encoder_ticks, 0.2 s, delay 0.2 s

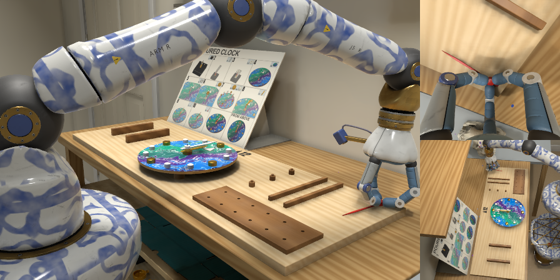R joints 12 61 -16 53 13 74 -21, 620 -203 21, -11 1 -99, 99 -9 -11, 9, tips 0 -12 131, 11 7 132, -11 6 132. Torso joints 491. Base. Camera -56 -595 355, 57 78 -28, 81 -59 -1
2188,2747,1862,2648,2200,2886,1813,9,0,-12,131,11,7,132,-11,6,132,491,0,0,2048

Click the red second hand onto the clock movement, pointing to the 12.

2179,2698,1861,2653,2189,2928,1810,0,0,-4,126,-1,0,123,1,0,123,491,0,0,2048
